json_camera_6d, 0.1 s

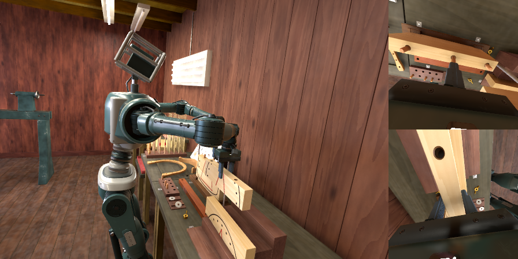R 141 207 955, -8 98 19, -93 -1 -37, 38. L 122 155 1276, -9 98 19, 35 21 -91, 0. Base. Camera 653, 8 -98 -19
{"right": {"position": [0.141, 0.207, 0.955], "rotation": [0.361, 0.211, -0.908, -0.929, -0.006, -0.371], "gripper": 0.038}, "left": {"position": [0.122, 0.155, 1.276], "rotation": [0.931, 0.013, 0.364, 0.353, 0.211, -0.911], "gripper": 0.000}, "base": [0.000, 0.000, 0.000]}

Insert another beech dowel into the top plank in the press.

{"right": {"position": [0.141, 0.206, 0.955], "rotation": [0.361, 0.210, -0.908, -0.929, -0.006, -0.371], "gripper": 0.000}, "left": {"position": [0.120, 0.171, 1.280], "rotation": [0.932, 0.013, 0.363, 0.353, 0.211, -0.912], "gripper": 0.000}, "base": [0.000, 0.000, 0.000]}
